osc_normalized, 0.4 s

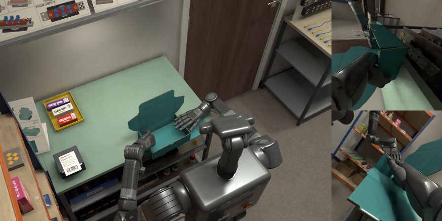R 473 -158 853, -12 62 -78, -19 75 63, 30, tips 56 104 74, 25 144 97, 4 153 102, -17 145 98, -40 121 86. L 489 90 900, 72 -1 -70, 3 100 2, 16, tips 12 -33 123, 21 -62 125, 4 -65 125, -12 -62 122, -27 -63 109. Base. Camera -396 459 2360, 54 -30 -78, -47 -88 2

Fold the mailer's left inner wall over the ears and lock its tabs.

[0.005, 0.002, -0.009, 0.000, 0.000, 0.000, 0.42, 0.000, 0.000, 0.000, 0.001, 0.001, -0.006, 0.000, 0.000, 0.000, 0.000, 0.000, 0.000, 0.001, 0.016, -0.022, -0.001, 0.035, -0.003, 0.069, 0.008, -0.009, 1.00, 0.018, -0.071, -0.027, -0.002, 0.047, -0.017, 0.000, 0.028, -0.009, 0.000, 0.009, 0.000, 0.000, 0.009, 0.000, 0.000, 0.000, 0.001]
